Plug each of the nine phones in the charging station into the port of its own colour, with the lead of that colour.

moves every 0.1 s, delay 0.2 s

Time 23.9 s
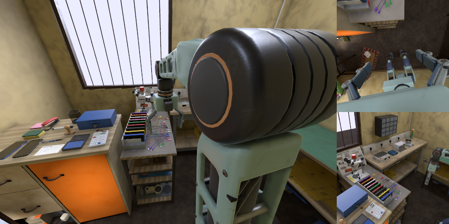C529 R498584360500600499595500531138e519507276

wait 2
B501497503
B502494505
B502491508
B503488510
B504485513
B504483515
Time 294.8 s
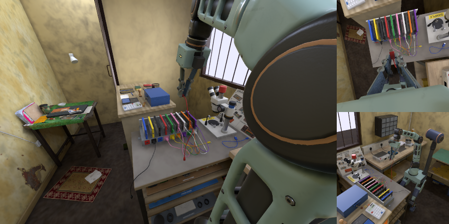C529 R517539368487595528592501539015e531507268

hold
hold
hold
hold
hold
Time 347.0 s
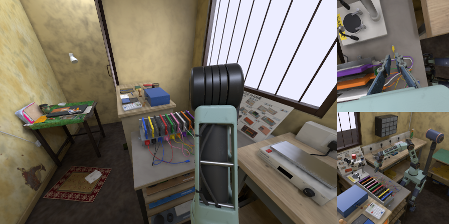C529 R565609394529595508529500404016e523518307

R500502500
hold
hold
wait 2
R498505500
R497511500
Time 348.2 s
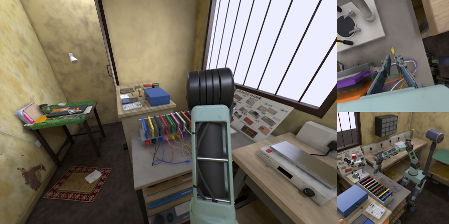C529 R565620395530595508527500404016e522520312

R507525501e507507512
R505519502
R504514501
R503510500
R502506500
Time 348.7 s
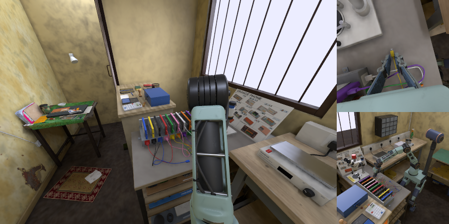C529 R569634396530595508527500404016e524524318

R501503500
hold
R500501501499500500484
hold
R500501500
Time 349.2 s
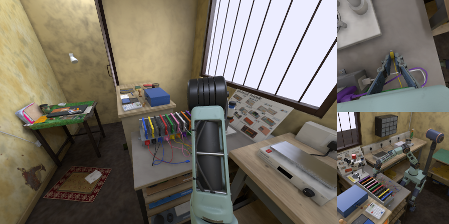C529 R569636396530595508527500404016e524525319

hold
hold
hold
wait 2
Re496501501
Re488503503
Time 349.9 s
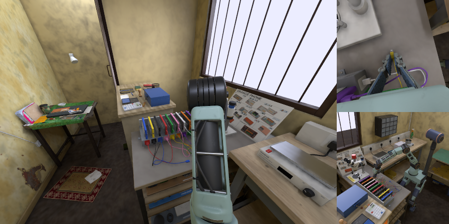C529 R569636396530595508527499404011e524525319

R500501500e481505504
Re479506505
R501501500e479506506
Re478508507
Re478509506
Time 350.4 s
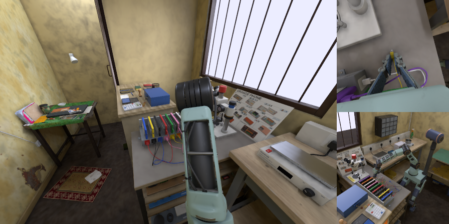C529 R569635396530595508527500404011e515527321

Re478510506
R501501499e480510506
R503499497e490504502
R506497492e502496496
R511494483500499500500
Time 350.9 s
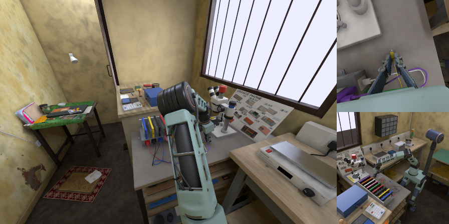C529 R570635395530595508527500404011e506531324

R513493474500496500500
R511493465500492500500
R508493459499487499500
R499493457499480500500
R489493460499473500500
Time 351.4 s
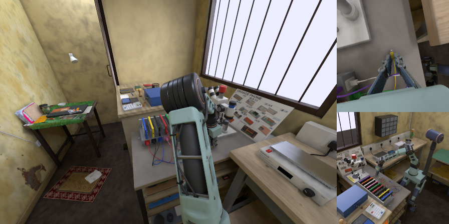C529 R575632380529595512539500408011e511521311

R478493465499468500500
R468492470499465500500
R461491474499463500500
R456491477499464501500
R454491480499467501500
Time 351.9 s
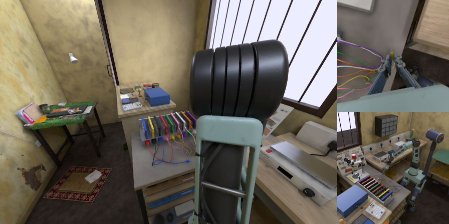C529 R562629362517595526585499447011e522508280

R452490482499468501500
R452488485499471501500
R452486487499473501500
R455486489499476501500
R458487492499479501500
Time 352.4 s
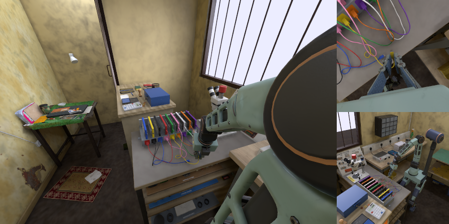C529 R536623352500595531600499502011e533507259

R468490494499484501500
R480493497500490501500
R491497499
R497499500500499500500
hold
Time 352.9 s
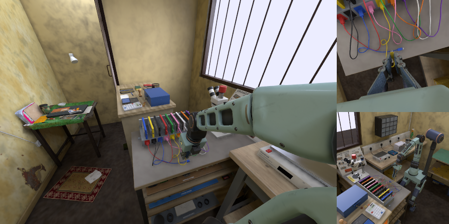C529 R522618349492595530596500528011e537508253

hold
hold
R495496501498498497500
R488492503497497493500
R478487505495496487500
R470483506495496481500
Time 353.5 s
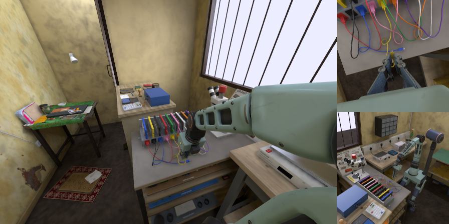C529 R520617350494596528595497530011e535507255

R461480511497497472500
R456482515500498466500
R454489520506499463500
R456498523512500461500e422518551
R461506525517498461500e411530543
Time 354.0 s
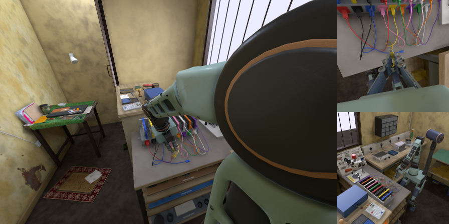C529 R502607356539589524582455535011e514508276

R466512527519495463500e410542532
R472517528519493465500e415553526
R474519527518491467500
R479517526516491472500
R483515525513492478500
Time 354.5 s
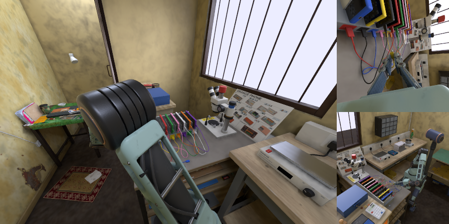C529 R483611370581534548530406515011e469532293

R489510522508494486500
R492507518504496492500
R496503513
R498502508
R500500503
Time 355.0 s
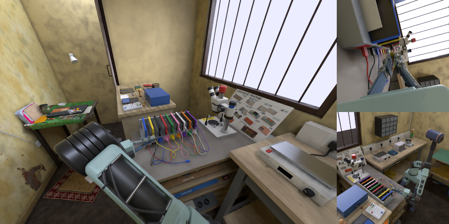C529 R475617381580499559500400499011e454551298

hold
hold
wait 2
R500500502
R499499505
R498499506501500500500
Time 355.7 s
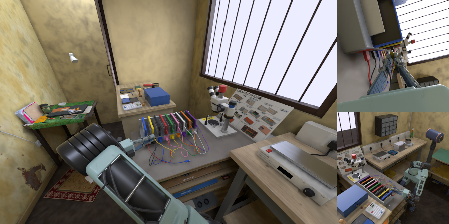C529 R474617383580499560500400499011e454551298

R498499506
R498500506
R499500506
R499500505
R498500504
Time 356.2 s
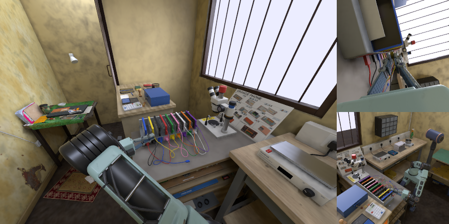C529 R474617386581499559500400498011e454552300

hold
hold
hold
hold
R498499505
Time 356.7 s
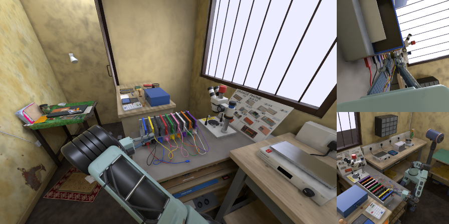C529 R473617387581499559500400499011e453553300

R498499508
R497500510
R497500510
R496500510
R497500510500497500500
hold
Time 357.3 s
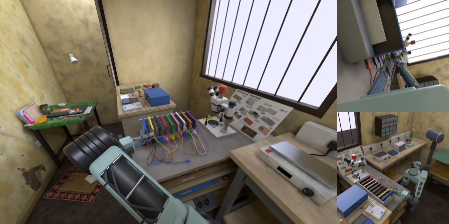C529 R473617388582499557499400499011e453555302

hold
R498500507
R498500505500497500510
R499500503500497500509
R501500497500499500500
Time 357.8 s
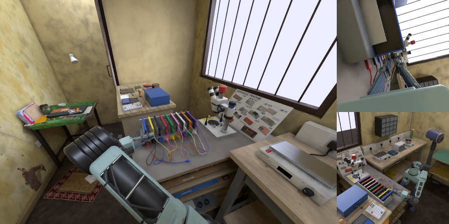C529 R472617389581499558499400499014e453554301

R497499493
R492500489
R483500483
R476500477500500501497
R476497474501502504500
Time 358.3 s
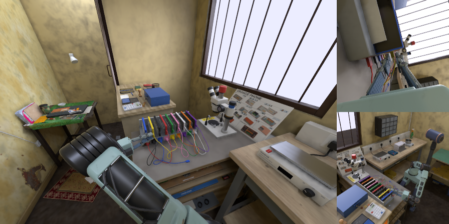C529 R469617384581499559499400499020e452554298

R483493473503505509500
R506487478507510518500
R528481481511515527500
R548481484514520534500
R557485486517524537500
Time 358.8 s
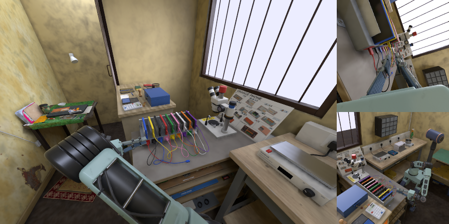C529 R468612371586515549525404487017e457544293

R561489486520528537500
R561493485522531537500
R562497485524533536500
R562501485525534534500
R557508485524534530500
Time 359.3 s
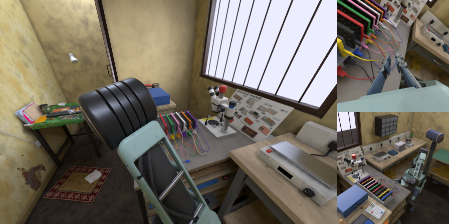C529 R497607364579557523558445440017e481521290

R551515486521531527500
R535524491515522518500
R520529495509514510500
R509527498504507505500
R504519499
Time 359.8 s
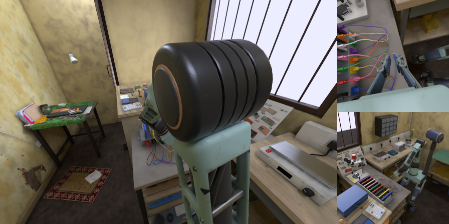C529 R523618357554583514527499404017e509509280

R501510500
hold
hold
hold
hold
hold
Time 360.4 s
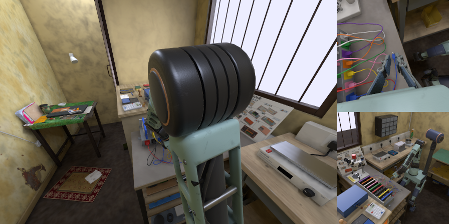C529 R524623357553584514525500403017e508510282

R499504500
R499509500
R500516501
R501520501499501500500
R502520501
R503517501
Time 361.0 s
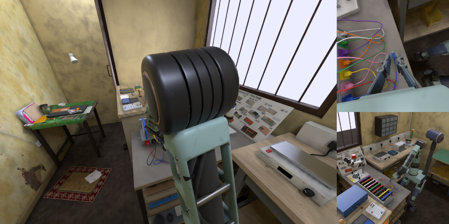C529 R524629357553584513525500403017e503511286

R505512501
R505510501
R504507501
R502505501
hold
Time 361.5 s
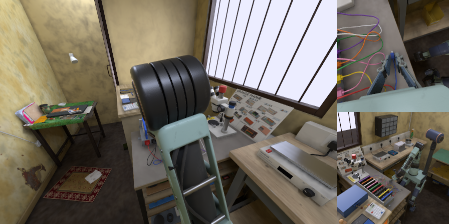C529 R526636358553584513525499403017e500513290

hold
R501503500500500500492
R501503500500500500492
R501503500500501500492
R501502500500501500494
R501502500500500500494
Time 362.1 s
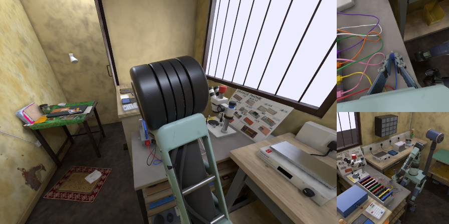C529 R526636358553584513525500403011e500514290

R501502500500500500494
hold
hold
R500498499
R499493499499499500500
R494485498498497498500
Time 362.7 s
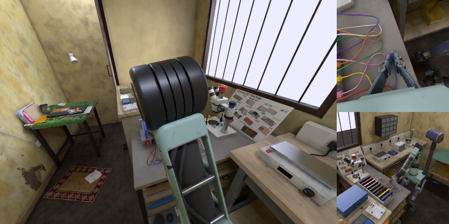C529 R526635358553584513524500403011e500513289

R487479496496494495500
R478473494493488491500
R470469493490483488500
R462469492488478484500
R455469492486474480500
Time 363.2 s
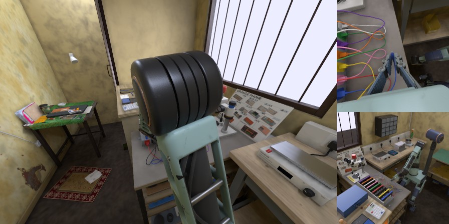C529 R517623355560579515540487409011e501511284

R451472494486470475500
R449478498486468472500
R451485505486468469500
R454492512486468467500
R456501519487468464500
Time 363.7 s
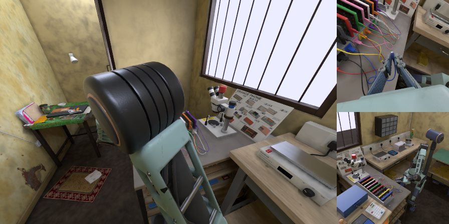C529 R492610354577553536563442448011e486517283

R460508525488469462500
R465514529489472462500
R469516531491476465500
R474516531492481470500
R480513528495486478500
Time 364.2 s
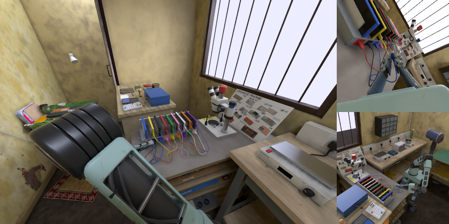C529 R471613368572511569523403492011e461536286

R487508523497491487500
R492505517498495493500
R496502511
R498501507
hold
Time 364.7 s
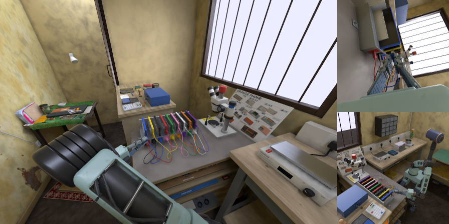C529 R464617378563499578499400499011e454545289

hold
hold
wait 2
R499500502
R499500504500501500500
R499500506
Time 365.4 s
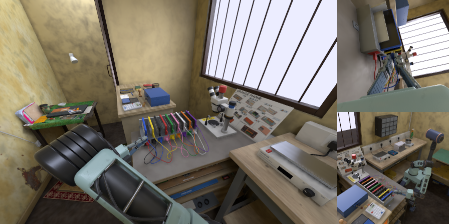C529 R463617379562499578500400499011e454545290

R498500506
R498500505
R499500505
R499500505
R498500504
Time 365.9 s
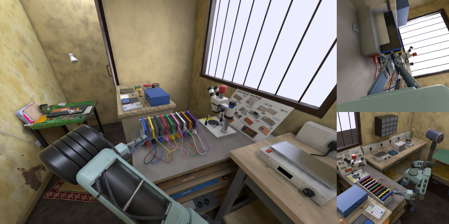C529 R463617382563499577500400499011e454547292

R499500503
hold
hold
hold
R498500505
R497500508
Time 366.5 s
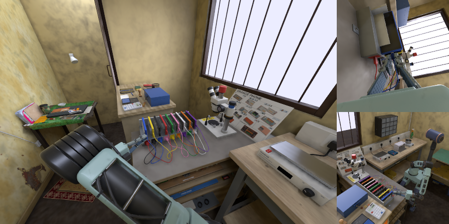C529 R463617383563499577500400499011e454547292

R497500509
R497500510
R497501511
hold
hold
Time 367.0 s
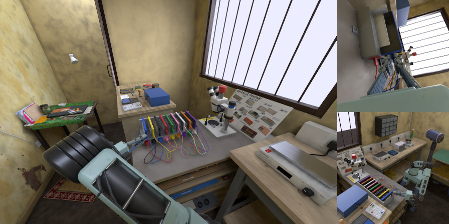C529 R462617385565499576499400499011e453549294

hold
R498501507
R498501504500497500510
R499501502500497500509
R499501499
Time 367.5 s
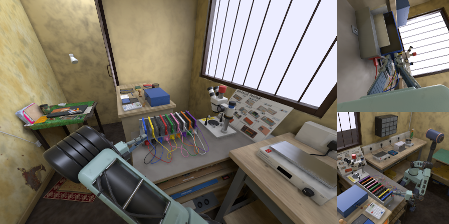C529 R462617384564498577499400499012e453548293

R499499493
R494499488
R487500480
R481500471
R477497465500501500500
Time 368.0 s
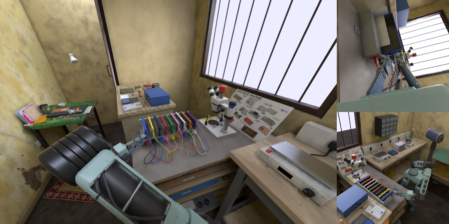C529 R459617379563499578499400499020e453547290

R475493464500502501540
R481485469498502504540
R491478478497502507540
R500477490497502509540
R503483498497502509529
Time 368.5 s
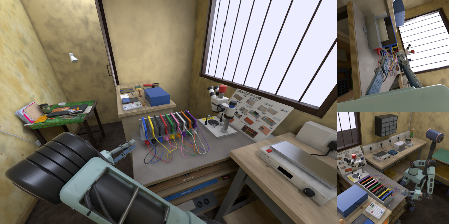C529 R449611363564504576505400501041e454542282

R503490501
R502497500499501502500
hold
hold
hold
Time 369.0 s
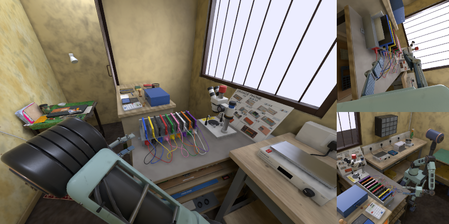C529 R450606362565513575514401505070e459536281

hold
hold
hold
hold
hold
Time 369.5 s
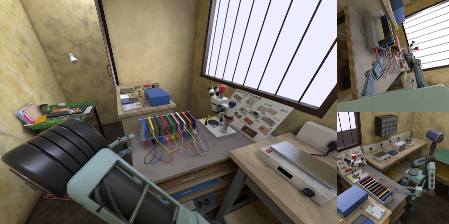C529 R450606362565513575514401504070e459536281

hold
hold
hold
hold
hold
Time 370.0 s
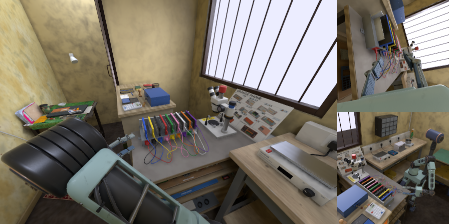C529 R450606362565513575514401504070e459536281

done
